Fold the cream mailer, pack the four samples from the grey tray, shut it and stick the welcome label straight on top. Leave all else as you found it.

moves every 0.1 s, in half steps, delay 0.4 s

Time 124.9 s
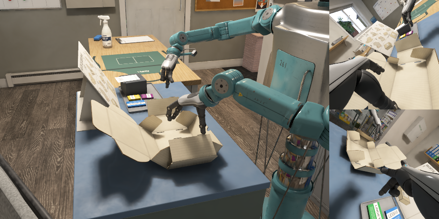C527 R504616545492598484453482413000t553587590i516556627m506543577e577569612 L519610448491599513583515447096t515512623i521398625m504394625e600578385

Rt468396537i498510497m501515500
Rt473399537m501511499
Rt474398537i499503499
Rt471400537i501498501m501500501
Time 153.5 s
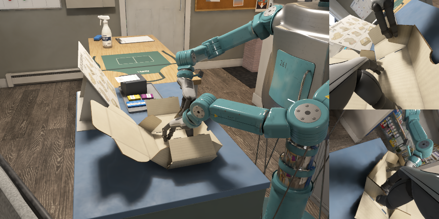C527 R519627497473596492524498403000t516537624i521551626m504550623e558584585 L514639461498600501571502430096t516508623i521394624m504394625e590585403

R475510491509500470500
R477512490509500470500
R477514490509500470500
R477514490509500470500
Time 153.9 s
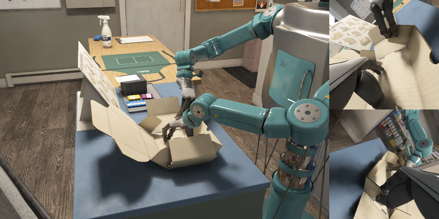C527 R518627496476597493523499403000t517536624i523550626m504548623e557584583 L514639461498600501571502430096t516508623i521394624m504394625e590585403

R479516489509498470500
R480518491509498470500
R481520492509500470500m501496498
R479522493510500471500
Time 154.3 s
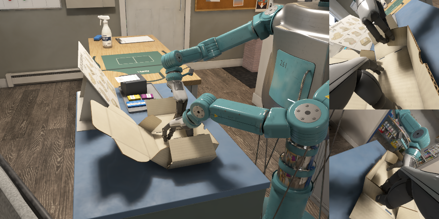C527 R514629494497600499523499403000t517536624i524549625m504548623e552583572 L514639461498600501571502430096t516508623i521394624m504394625e590585403

R479524493509500475500
R485522494507500479500
hold
hold
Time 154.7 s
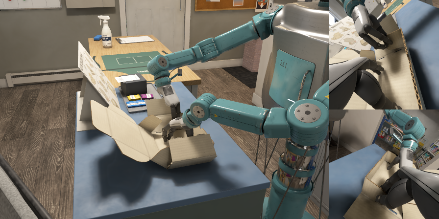C527 R511631492519598504523500403000t517537624i524549625m504549624e547580557 L514639461498600501571502430096t516508623i521394624m504394625e590585403

hold
hold
hold
hold
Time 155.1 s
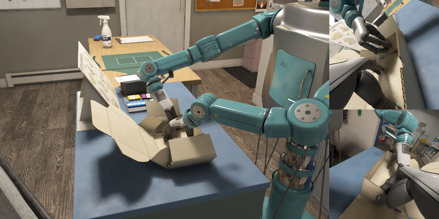C527 R510634491534594508523500403000t517536624i524548625m505549624e545574540 L514639461498600501571502430096t516508623i521394624m504393625e590585403

hold
hold
Lm501505501
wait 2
L508474494498488494500
L514432492498474494500
L510410497502466496500t499502500m500501500
Ri496486494m500494497 L510430503504464492500t499504500m500497499
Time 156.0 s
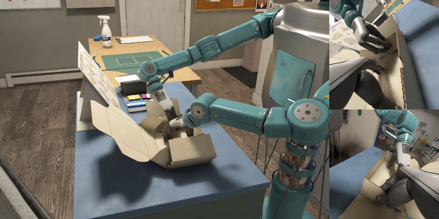C527 R510634491534594509523501403000t517536624i524549625m505549624e545574540 L514640461498600501571502430096t516508623i521394624m504393625e590585403

L506456511506464488500m500496499
L505476516507464487500t499502500
Rt500519493i501487495 L505488519510464487500t499501500
L506494521510464487500t499501500
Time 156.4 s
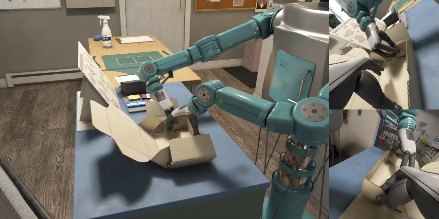C527 R509634491534594509523501403000t517537624i522549625m504549624e545574540 L517625461502600502585500447096t516509623i521394624m505396626e590581399

L505498519509464485500
L503498520509464485500
L503498520510464487500
L505498519510466487500
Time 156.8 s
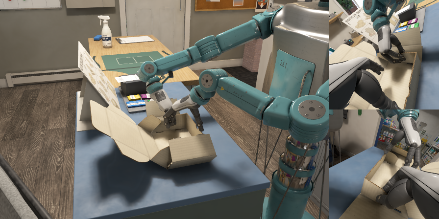C527 R509634491534594509523501403000t516537624i517549625m504549624e545574540 L519622465510599510595494470096t515512623i521394624m505394625e589582401

Rt499519493m501494496 L505498519510466487500
L506498521510464487500e492502519
L506500521509464485500
L505500519509464485500
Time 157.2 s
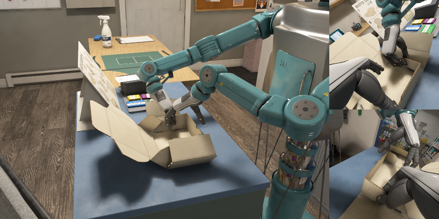C527 R509634491534594509523501403000t516536624i517548625m504549624e545574540 L520621469515597520599485494096t515512623i521394624m505394625e588584406

L505506519510464487500
Rt498519493 L504516518508466488500
L500538513507476489500
L495558507503486495500
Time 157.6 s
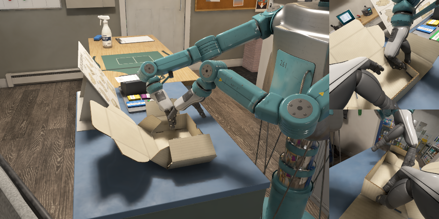C527 R509634491534594509523501403000t516536624i517548625m505549623e545574540 L522620474518593531595475518096t515512623i521394624m505394625e586584410

L493562501
L490552497500498500500
L492540499
L496530501
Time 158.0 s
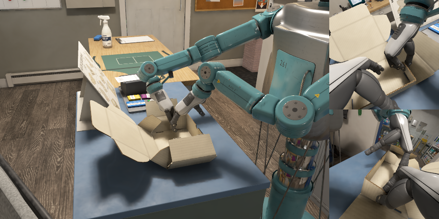C527 R509634491534594509523501403000t516536624i517548625m505549623e545574540 L522625476518590539589468533096t515512623i521394624m505394625e586587414

L500522500
Lm499496501
Rt498519492 Lm499495501
Lm499493501
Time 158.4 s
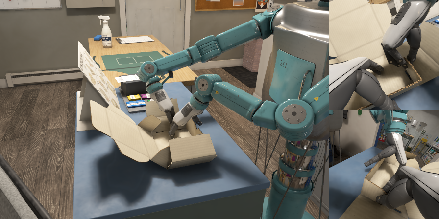C527 R509634491533594509523501403000t515536624i517548625m505549623e545574540 L520634476517590539588468535096t515512623i521394624m505396625e588591416

Lm499492501
Rt499510497i502492497m500497498 Lt500496501i500505501m499501500
Rt500500501i500501500m500500501
Rt500499500m500501500 Lt500496501i500504501m499502500
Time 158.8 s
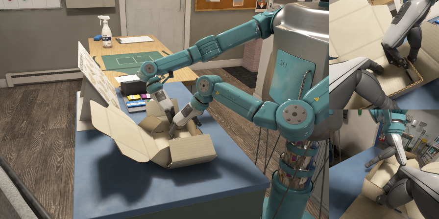C527 R510634491533594509523501403000t515536624i517548625m505549623e545574540 L520634476515591539589470535096t515512623i521394624m505398625e589591416

Rt500499500i499502501m500502500
Rt500499500i499503501m500503500 Lt500497501
Rt500498500i498508502m500504501 Lm499501502
R497504502500500500500t500492500i499516500m500511501
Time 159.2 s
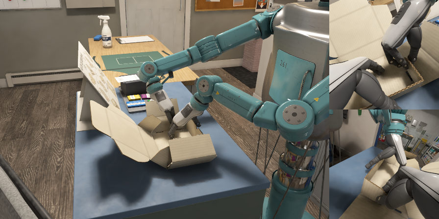C527 R509634491533594509523501403000t515534625i518548625m505550624e545574540 L520635476515591539589470535095t515509624i521399625m505399624e589591416

Rt500487500i501519500m500517502 Lt500496501
Rt500484500i502516499m499519501 Lm499501503
Rt500488500i501514500 Lt500496501
Rt500494500i503509500m499508500 Lt500496500m498502502
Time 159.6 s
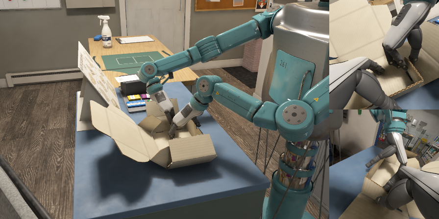C527 R509635492533594509523501403006t515532625i516553626m505554624e545575540 L520634476515591539589470535095t515509624i521400626m505399624e589591416

Rt500499500
Lt500497500
hold
hold
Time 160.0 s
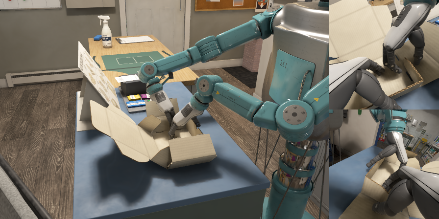C527 R509635492533594509523501403044t515516625i519574626m504575626e546574540 L520634476515591538589471535093t515507624i521400626m504399625e589591416

Lt500499501
hold
Lt500499501
R497476500
R497434500
R492414499497500510500 Lt500497501m499501501
R483426495493500523500 Lt500494502i500503501m500502501
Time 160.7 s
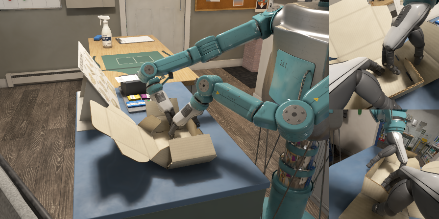C527 R509635492533594509523501403045t515516625i521577626m504576626e545574540 L520634476515591538589471535093t515507624i521400626m504399625e589591416

R478450492490500533500e496492559 Lt501489502i500506501m500504500
R477470490490500536500
R475482491489500537500
R474490490487500536500 Lt500496501i500499500m499502501
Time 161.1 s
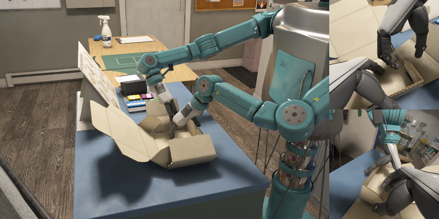C527 R508622491528596508523501403045t515516625i521577626m504576626e544573550 L520634476515591539589471535095t515509624i521400626m504399625e589591416

R473490491487500536500 Lt500499501i500497500
R474492490489500537500 Lt500501500m499501501
R475492491489500537500 Li500498499
R475492491489500537500
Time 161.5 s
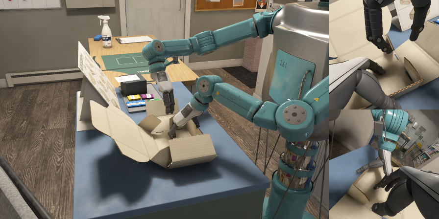C527 R503616489506600502523501403045t515516625i521577626m504576626e544573558 L520634476515591539589470535086t515503625i521406627m505400624e589591416

R474494493489500537500 Lt499496501i500499500
R473496491489500537500 Lt500498501i500499500
R475510491492500535500 Li500499500m499500501
R478532492492498532500 Lt500498500
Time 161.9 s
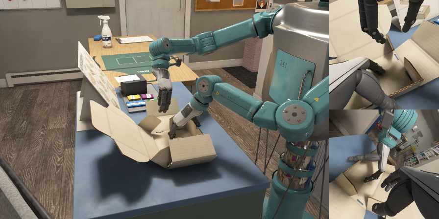C527 R497614487479598494523499403045t515516625i521577626m504576626e546575564 L520634476516591539589470535091t516507624i521403626m505400624e589591416

R486538496495498522500
R492522499 Lt500499500
R497506500 Li500499500
hold
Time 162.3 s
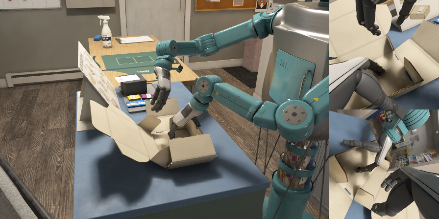C527 R491613485455588487524498403045t515516625i521577626m504576626e548578569 L520635476516591539589470535093t515508624i521401626m505400624e589591416

hold
hold
hold
R494526499t500507500i500494500m500494500 Lt500499501
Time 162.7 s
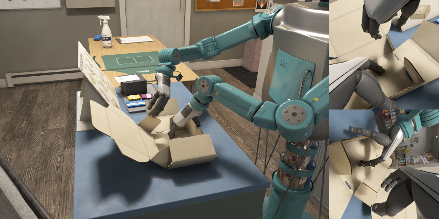C527 R489617484446583485525498403045t515516625i521577626m504576626e550581570 L520635476515591539589470535093t515508624i521400626m505401624e589591416

R493550501
R494556499t500506500i500494500m500494500
R497542500498500501500t500505500i500494500m500494500 Lt500495501i500501500
R499526498t500505500i501494500m500494500 Lt500493502i500503500
R500514500t500505500i501494500m500494500 Lt500493502m499501501
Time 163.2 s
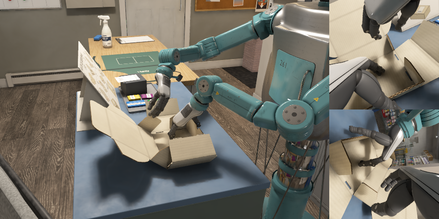C527 R489619484446583485525498403043t515518625i521575626m504575626e551582569 L520635476515591539589470535094t515509624i521400626m505400624e589591416

Rt500505500i500494500m500494500 Lt500496501i499500500m499500501
Rt500505500i500494500m500494500 Lt500497501i500498500
Rt500505500i500494500m500494500
Rt500505500i500494500m500494500 Lt500498501
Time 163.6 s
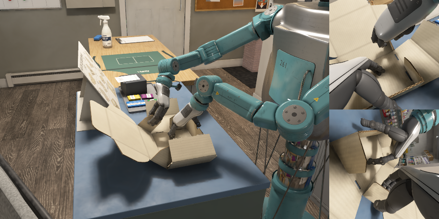C527 R488628484446583484525497403025t515526625i521566626m504566626e552586568 L520635476515591539589470535092t515508624i521402626m505400624e589591416

Rt500506500i500493500m500494500 Lt500496501
Rt500506500i500493500m500494500 Lt500494501i500502500
Rt500506499i500494499m500495499 Lt500493502m499501502
Rt500506499
